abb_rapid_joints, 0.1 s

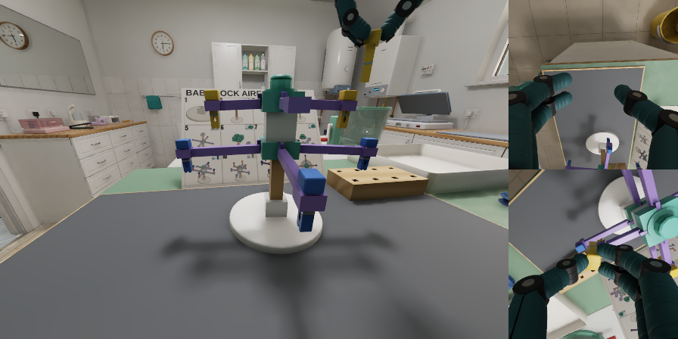R joints 114 71 -71 105 114 -101 5, 423 -192 300, 3 0 -100, 53 85 2, 8, tips 0 -13 144, 12 12 146, -12 12 146. L joints 120 90 -86 94 -67 103 26, 434 376 311, 0 0 -100, 100 -9 0, 46, tips 0 32 145, 12 -31 147, -12 -31 146. Torso joints 470. Base. Head -9 20. Camera 199 -14 211, 93 -14 -34, -15 -99 0
T_ROB_R: MoveAbsJ [114.4,70.8,-70.6,105.0,113.7,-100.8,4.7], vmax, fine, tool0;
T_ROB_R: g_MoveTo 8.4;
T_ROB_R: Set_thumb [0.0,-13.5,144.5];
T_ROB_R: Set_index [11.5,12.0,146.2];
T_ROB_R: Set_middle [-11.5,12.0,146.4];
T_ROB_L: MoveAbsJ [119.7,90.0,-85.7,94.5,-67.2,103.2,26.2], vmax, fine, tool0;
T_ROB_L: g_MoveTo 45.8;
T_ROB_L: Set_thumb [0.0,31.9,145.2];
T_ROB_L: Set_index [11.5,-30.9,146.6];
T_ROB_L: Set_middle [-11.5,-31.1,146.2];
Set_torso [469.9];
Set_base [0.0,0.0,0.0];
Set_head [-8.5,20.1];

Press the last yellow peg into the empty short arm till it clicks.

T_ROB_R: MoveAbsJ [115.5,64.7,-68.2,108.1,115.2,-99.9,3.6], vmax, fine, tool0;
T_ROB_R: g_MoveTo 0.0;
T_ROB_R: Set_thumb [0.0,1.5,137.5];
T_ROB_R: Set_index [11.5,0.1,141.2];
T_ROB_R: Set_middle [-11.5,-2.0,140.4];
T_ROB_L: MoveAbsJ [119.7,90.1,-85.7,94.5,-67.2,103.2,26.2], vmax, fine, tool0;
T_ROB_L: Set_thumb [0.0,32.5,145.2];
T_ROB_L: Set_index [11.5,-31.0,146.6];
T_ROB_L: Set_middle [-11.5,-31.5,146.1];
